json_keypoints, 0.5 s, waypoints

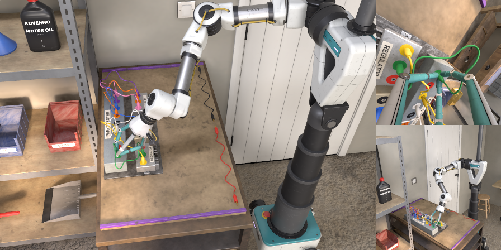R 763 -35 87, 56 -3 -83, 83 0 56, 7, tips 0 -6 195, 8 7 199, -9 8 199. Base. Camera 682 1005 1229, -12 -71 -70, -99 15 2
{"arm": {"points": [695.7, -31.7, 186.6, 751.5, -35.1, 79.6, 773.8, -35.0, 94.6], "thumb": [0.0, -6.1, 195.1], "index": [8.4, 7.4, 199.1], "middle": [-9.5, 7.7, 198.5]}, "base": [0.0, 0.0, 0.000]}

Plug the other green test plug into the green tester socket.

{"arm": {"points": [696.6, -32.7, 183.8, 743.9, -36.4, 71.4, 781.2, -36.3, 95.9], "thumb": [0.0, 8.6, 189.6], "index": [-21.2, -12.6, 183.8], "middle": [19.6, -11.4, 183.5]}, "base": [0.1, 0.0, 0.000]}
